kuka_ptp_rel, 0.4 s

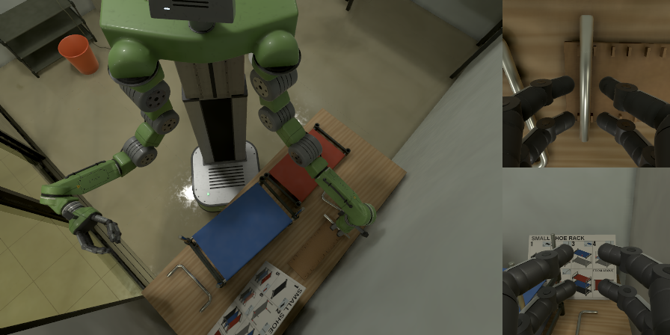R joints 53 0 38 78 135 -121 67, 511 -357 397, 70 71 0, 71 -70 0, 20, tips 18 -18 147, 18 18 147, -18 18 147, -18 -18 147. L joints 35 14 44 29 34 -106 126, 496 488 55, 0 0 -100, 62 -79 0, 21, tips 19 18 147, 18 -18 147, -18 -18 147, -18 18 147. Torso joints 711. Base. Camera 639 39 1303, -34 7 -94, 12 99 3

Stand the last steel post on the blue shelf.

R: GRIP(20.4)
L: PTP_REL {A1 0.06, A2 0.72, A3 -1.93, A4 -0.35, A5 -1.01, A6 2.09, A7 -0.79}
